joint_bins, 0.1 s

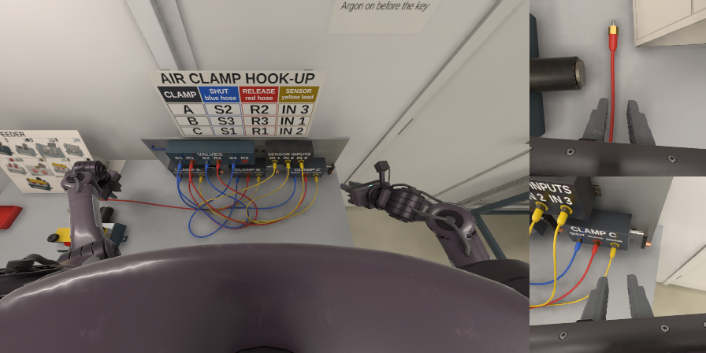R joints -39 37 24 132 -49 -32 57, 400 -293 223, 63 19 -76, 28 -96 -1, 22. L joints 12 30 27 57 -20 -70 68, 440 649 74, 4 30 -95, 99 -14 -1, 22. Torso joints 934. Base. Head 0 60. Camera 120 1 778, 50 0 -87, 0 -100 0

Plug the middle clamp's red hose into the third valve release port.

128 128 128 128 128 128 128 52 129 128 127 125 129 130 128 52 128 128 128 128 128 128
